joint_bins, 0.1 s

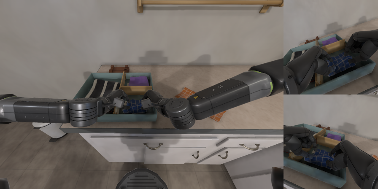R joints 117 33 -119 139 27 -64 138, 397 -4 73, 23 48 -84, 97 -1 26, 7, tips 15 31 125, 15 62 126, 6 43 75, -10 41 66, -22 39 59. L joints 94 52 -95 143 33 -68 109, 398 69 72, 22 -44 -87, -97 1 -25, 6, tips 15 -31 124, 15 -62 126, 6 -44 73, -10 -40 66, -22 -39 59. Torso joints 305. Base. Head 0 42. Camera 91 1 435, 72 0 -69, 0 -100 0

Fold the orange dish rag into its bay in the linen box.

129 128 129 128 131 129 127 31 128 128 128 128 128 128 128 128 128 128 128 128 128 128 128 129 128 129 128 131 128 127 31 128 128 128 128 128 128 128 128 128 128 128 128 128 128 128 128 128 128 128 128 128
